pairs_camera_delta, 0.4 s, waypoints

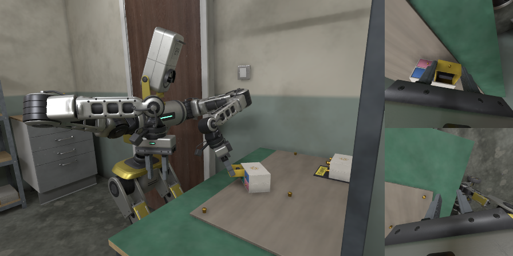R -104 142 682, 3 98 21, -97 -2 23, 36. L 154 171 918, 45 87 21, -6 -21 98, 55. Base. Camera 434, -3 -98 -21

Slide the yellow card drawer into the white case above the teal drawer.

R: position x=+0 y=+0 z=+0 | L: position x=+21 y=-1 z=+1 rotation rx=+0.0 ry=+0.1 rz=+0.1 grip=-3 | base forward=+0 left=+0 turn_left=+0.0
